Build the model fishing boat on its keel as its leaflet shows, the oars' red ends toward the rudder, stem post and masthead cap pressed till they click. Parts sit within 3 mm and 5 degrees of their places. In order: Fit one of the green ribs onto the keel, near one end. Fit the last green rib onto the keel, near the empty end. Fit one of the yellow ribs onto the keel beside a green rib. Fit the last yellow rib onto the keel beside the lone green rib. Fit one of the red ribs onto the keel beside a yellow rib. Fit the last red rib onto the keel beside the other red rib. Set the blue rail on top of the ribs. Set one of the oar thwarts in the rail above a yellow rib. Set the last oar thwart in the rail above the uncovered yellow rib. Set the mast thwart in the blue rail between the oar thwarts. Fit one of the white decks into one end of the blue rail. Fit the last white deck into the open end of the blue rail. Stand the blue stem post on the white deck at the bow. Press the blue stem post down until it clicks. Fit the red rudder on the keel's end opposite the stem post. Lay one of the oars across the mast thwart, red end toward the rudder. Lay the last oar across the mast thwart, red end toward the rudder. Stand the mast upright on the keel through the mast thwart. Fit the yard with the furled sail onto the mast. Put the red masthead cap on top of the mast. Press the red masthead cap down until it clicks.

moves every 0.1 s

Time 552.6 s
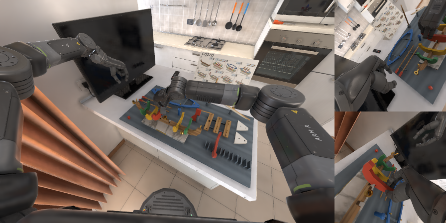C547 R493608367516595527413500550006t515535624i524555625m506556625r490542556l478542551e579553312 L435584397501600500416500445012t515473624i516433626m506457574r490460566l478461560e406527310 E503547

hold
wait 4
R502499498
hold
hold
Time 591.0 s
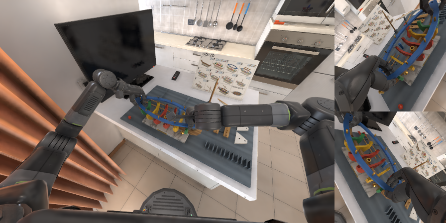C547 R525603331502600504504496600011t516533624i524559626m506559625r490543556l478542551e603555300 L461603368502600503417504445011t515467624i524440625m506440625r490457556l478458551e400590297 E503547

hold
R500498498
hold
R500498498500500500500 L500498499
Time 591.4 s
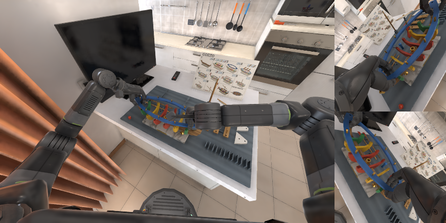C547 R525603331502600503504496600011t516533624i524559626m506559625r490543556l478542551e602555300 L461603368502600503417504444011t515467624i524440625m506440625r490457556l478458551e400590297 E503547

R501499499
hold
R501499499
hold
Rt500512497m500496499 L500499499
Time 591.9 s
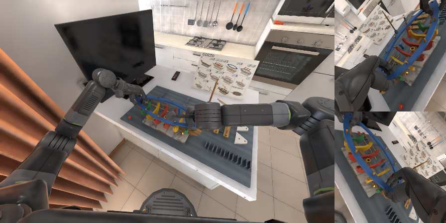C547 R525603331502600503505497600012t516533624i524559626m506559625r490543556l478542551e602555300 L461603368502600503417504444011t515467624i524440625m506440625r490457556l478458551e400590297 E503547

R501501498 L501501499
R501503498499501501500 L501503499500501500500
R501505499 L501504499
R500504499500500500500 L500503499
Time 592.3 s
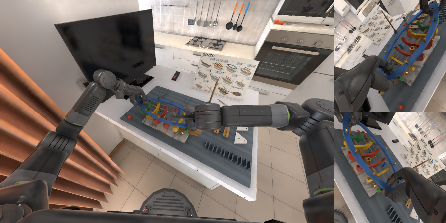C547 R525604331501600502506498600012t515533625i524559626m507560626r490543556l478542551e603556300 L461605368502600503416504445011t515467624i524440625m506440625r490457556l478458551e401590297 E503547

hold
Lt500490497i499507497
hold
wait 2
R501504499 L500502499
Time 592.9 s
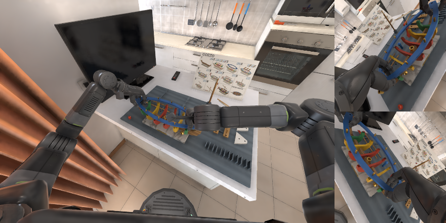C547 R525605331502600503505497600012t515533625i524559626m507560626r490543556l478542551e602557300 L461605368502600503416504445011t515467624i524440625m506440625r490457556l478458551e400590297 E503547

R501509499 L500505499
R501512499 L500508499
R500510499t500509497i498493497m500496498 L500508499
R500506499t500503499i499498499m500499499 L500508499
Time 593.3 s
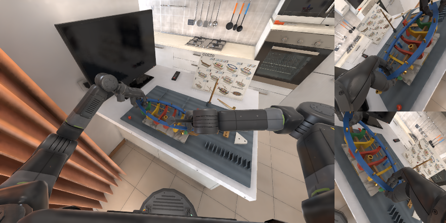C547 R525609331502600503505497600012t515533625i523559626m507559626r490543556l478542551e602559300 L461609368502600503416504445011t515467624i524440625m506440625r490457556l478458551e400592296 E503547

Rt500499500i500501500m500501500 L500507499t500493498i499506499m500504499
Rt500499500i501501500m500502500 Lt500498500i500502500m500501500
Rt500498500i500502500m500502500 Lt500501500i500499500m500499500
Rt500498500i500502500m500502500 Lt500501500
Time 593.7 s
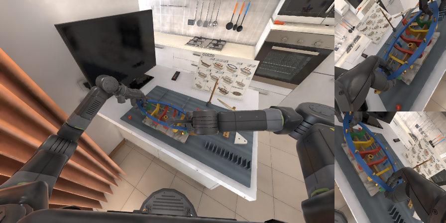C547 R525610331502600503505497600016t515530625i524562626m507562626r490543556l478542551e602560300 L461610368502600503416504445014t515468624i525439625m506439625r490457556l478458551e400593295 E503547

Rt500495500i500506500m500505500r500499501l500499501 Lt500501500i500498500m500498500
Rm500505500r500498504 Lt500502500i500497500m500497500
Rt500498500l501498505 Lt500504500i500496500m500496500
Rr500499507l501499503 Lr500500501l500500501
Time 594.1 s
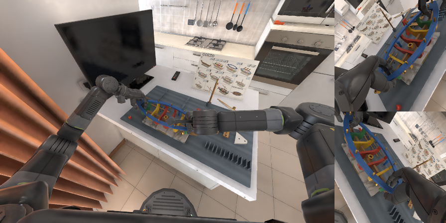C547 R525610331502600503505497600026t515526625i524567626m507567626r490541560l478540554e602560300 L461610368502600503416504445021t515471624i525435625m506435625r490457556l478458551e400592295 E503547

Rl501499506 Lm500498500r500500503l500501504
Rr500500504 Li499499500r500501503l501503504
Rr500500502l500499504 Lt500501500i499499500m500499500r500502507l500501504
Ll500500502
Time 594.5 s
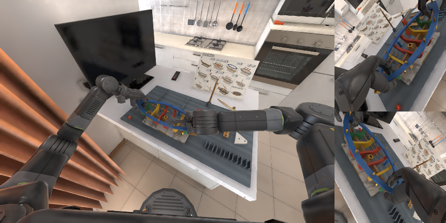C547 R525610331502600503505497600026t515527625i524567626m507567626r490540565l479539559e602560300 L461610368502600503416504445024t515473624i524434625m506434625r490459562l478460555e400592295 E503547

Rr500500501 Lr500500504l500500502
Lr500500502
Lr500500502l501500502
hold
R501495499 L500495499l500500502
R501489499 L500488499
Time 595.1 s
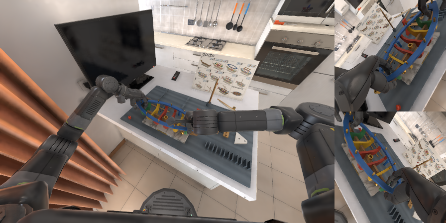C547 R525609331502600503505497600026t515527625i524567626m507567626r490540566l478539560e602559300 L461610368502600503416504445024t515473624i524434625m506433625r490459566l479460558e400592295 E503547

R502477499t500496500i500504500m499504500 L499474500
R503464500500499500500e505478500 L497459502l501501501
R511461502500495500500e513475492 L491450510
R521469505500490500500e527481479 L483453521499500500500
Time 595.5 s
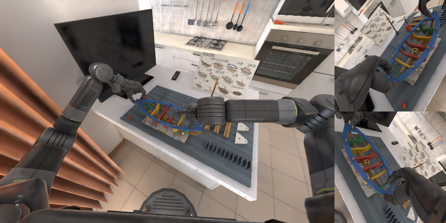C547 R527596332502600503502497600033t515523625i524571626m506571626r490540566l478539560e605551299 L459595370502600504416504445024t515473624i524434625m506433625r490459566l479461560e401585301 E503547

R535488509499484500500 L473463534499500501500
R547508513499479500500 L464474545499500501500
R556527515499475500500 L461486548498501501500
R559532516500473501500 L462489545
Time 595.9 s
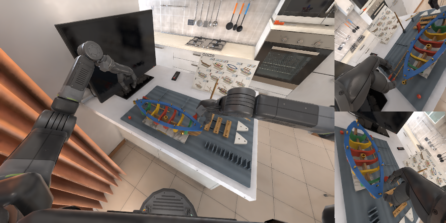C547 R544599336501600501475499597033t515523625i524571626m506571626r490540566l478539560e622553280 L445585387502600501416502446024t515473624i524434625m506433625r490459566l479461560e405572310 E503547

R558533516500474501500 L470494535500500502500
R555532515500475500500 L480501522500500502500
R552531514500476500500 L488505512
R551531515500476500500
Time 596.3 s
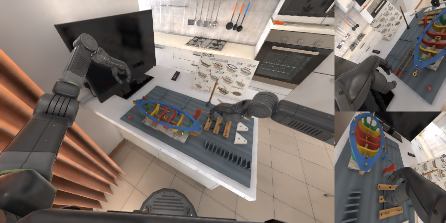C547 R566612343500600501443500582033t515523625i524571626m506571626r490540566l478539560e630555264 L436584398500600499416500446024t515473624i524434625m506433625r490459566l479461560e411561315 E503547

R549529515500477500500 L497501501
R547528514500478500500
R545527512500478500500
R535523509500482500500
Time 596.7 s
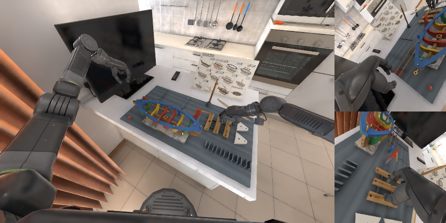C547 R586624349500600500420500561033t515523625i524571626m506571626r490540566l478539560e630559264 L436585398500600500416500446024t515473624i524434625m506433625r490459566l479461560e411561315 E503547

R524519506500487500500
R512516503
R504514501
R499509499501499499500
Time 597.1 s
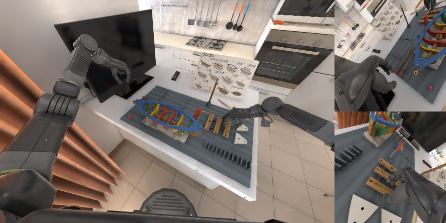C547 R593632350499600500414500551033t515523625i524571626m506571626r490540566l478539560e627563267 L436585398500600500416500446024t515473624i524434625m506433625r490459566l479461560e411561315 E503547

hold
hold
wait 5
R499498499
hold
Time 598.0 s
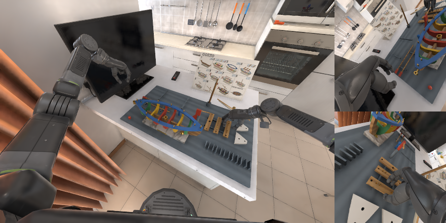C547 R593633351500600500414500550033t515523625i524571626m506571626r490540566l478539560e627564268 L436585398500600500416500446024t515473624i524434625m506433625r490459566l479461560e411561315 E503547

hold
R498505499e499499504
R497511499499500500500
R497514499
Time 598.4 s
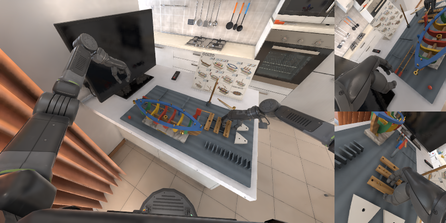C547 R592635351500600500414500550033t515523625i524571626m506571626r490540566l478539560e627563269 L436584398500600500416500446024t515473624i524434625m506433625r490459566l479461560e411561315 E503547

R499512499
R499508499
L499499498
hold
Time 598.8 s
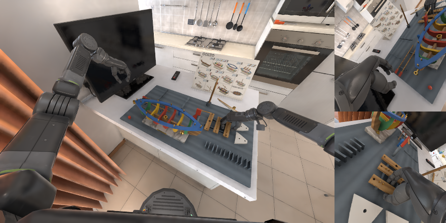C547 R592638350500600499414500550033t515523625i524571626m506571626r490540566l478539560e626565269 L436584398500600500416500446024t515473624i524434625m506433625r490459566l479461560e411561315 E503547

Rt500506500i500495500m500496500
Rt500508500i500493500m500494500
R500499499i500493500m500494500
Rt500501499i499498499
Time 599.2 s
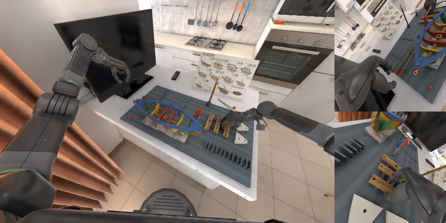C547 R592638351500600500414500550025t515527625i524566626m506567626r490540566l478539560e626565269 L436584398500600500416500446024t515473624i524434625m506433625r490459566l479461560e411561315 E503547

Rt500506498i499496499m500498499r500500499l501500499
Rt501509497m500498498r500500497l501501498
Rl501500497
Rt500508499m500497499r500500497
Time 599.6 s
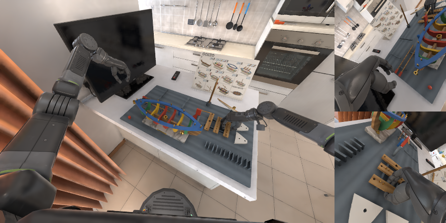C547 R592638350500600499414500550024t515528624i524567626m506567625r490540563l479539557e626565269 L435584398500600500416500446024t515473624i524434625m506433625r490459566l479461560e411561315 E503547

Ri499495499r500500497l500500498
hold
hold
Rt501507498r500501498l500501498
R499495499
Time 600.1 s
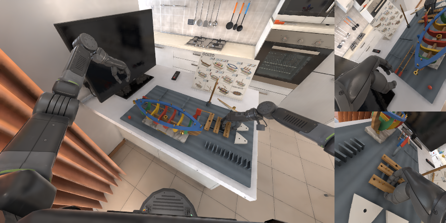C547 R592638350500600499414500550024t515527625i524566626m506567626r490541561l479540555e626565269 L436584398500600500416500446024t515473624i524434625m506433625r490459566l479461560e411561315 E503547

R498488499
R492473500501500500500
R481456502
R469445503
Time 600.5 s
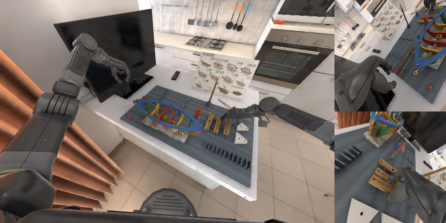C547 R589629351500600500414500550024t515527625i524566626m506567626r490541559l479540554e627561268 L436584398500600500416500446024t515473624i524434625m506433625r490459566l479461560e411561315 E503547

R461441504e498480510
R453443505e494481516
R448448506e490481522
R442455508
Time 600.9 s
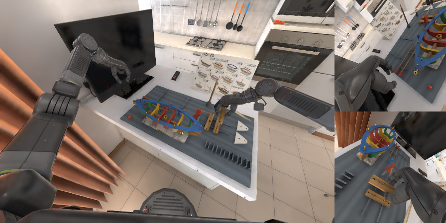C547 R571606354500600500414500550024t515527625i524566626m506567626r490541559l479540554e626554274 L436584398500600500416500446024t515473624i524434625m506433625r490459566l479461560e411561315 E503547

R438465508
R432473508
R429482508
R428487509e464491540
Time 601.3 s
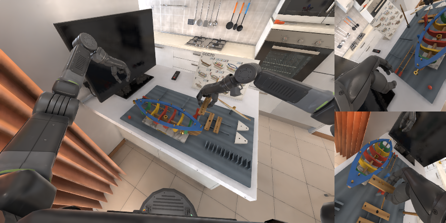C547 R544595358500600500414500550024t515527625i524566626m506567626r490541559l479540554e616549288 L436584398500600500416500446024t515473624i524434625m506433625r490459566l479461560e411560315 E503547

R428489509e459490539
R428489509e454489538
R429490509e451490534
R429490509e445490532
